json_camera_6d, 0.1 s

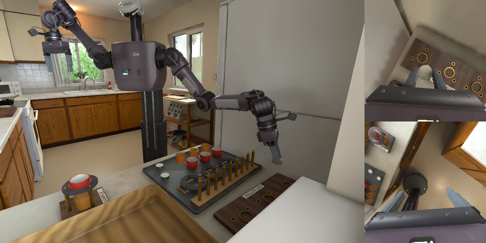R -577 -246 840, 1 96 26, -96 -6 27, 110. L 369 140 688, 33 94 6, -51 23 -83, 37. Base. Camera 452, -1 -97 -26
{"right": {"position": [-0.577, -0.246, 0.840], "rotation": [-0.273, 0.254, -0.928, -0.962, -0.064, 0.266], "gripper": 0.110}, "left": {"position": [0.369, 0.140, 0.688], "rotation": [0.796, -0.241, -0.555, -0.508, 0.234, -0.829], "gripper": 0.037}, "base": [0.000, 0.000, 0.000]}

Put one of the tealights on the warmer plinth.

{"right": {"position": [-0.578, -0.246, 0.840], "rotation": [-0.274, 0.254, -0.928, -0.962, -0.064, 0.266], "gripper": 0.110}, "left": {"position": [0.397, 0.161, 0.686], "rotation": [0.794, -0.247, -0.556, -0.508, 0.235, -0.829], "gripper": 0.034}, "base": [0.000, 0.000, 0.000]}
